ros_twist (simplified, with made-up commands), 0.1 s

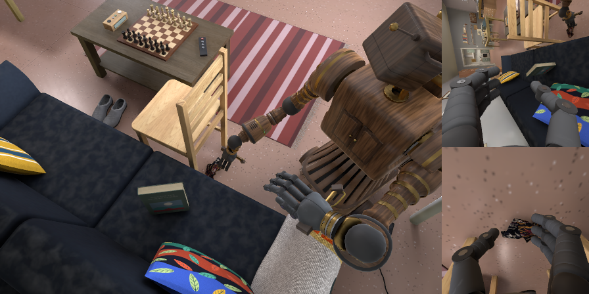R 433 -448 88, 13 -12 -98, 89 46 6, 56, tips 0 -38 145, 23 36 147, 0 36 147, -23 36 147. L 628 73 947, 16 -89 -43, -8 42 -90, 55, tips 0 37 145, 23 -35 147, 0 -36 147, -23 -35 147. Camera 908 251 1688, -27 -43 -86, -83 56 -2

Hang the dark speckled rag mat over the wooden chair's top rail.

right_twist: {linear: {x: -0.002, y: -0.176, z: -0.080}, angular: {x: 0.11, y: -0.17, z: 0.02}}
right_gripper: {position: 0.050}
right_thumb: {thumb_x: 0.000, thumb_y: -0.036, thumb_z: 0.000}
right_index: {index_x: 0.000, index_y: 0.000, index_z: 0.000}
right_middle: {middle_x: 0.000, middle_y: 0.000, middle_z: 0.000}
right_ring: {ring_x: 0.000, ring_y: 0.000, ring_z: 0.000}
left_twist: {linear: {x: 0.005, y: -0.007, z: -0.003}, angular: {x: 0.00, y: 0.00, z: 0.00}}
left_gripper: {position: 0.056}
left_thumb: {thumb_x: 0.000, thumb_y: 0.000, thumb_z: 0.000}
left_index: {index_x: 0.000, index_y: 0.000, index_z: 0.000}
left_middle: {middle_x: 0.000, middle_y: 0.000, middle_z: 0.000}
left_ring: {ring_x: 0.000, ring_y: 0.000, ring_z: 0.000}
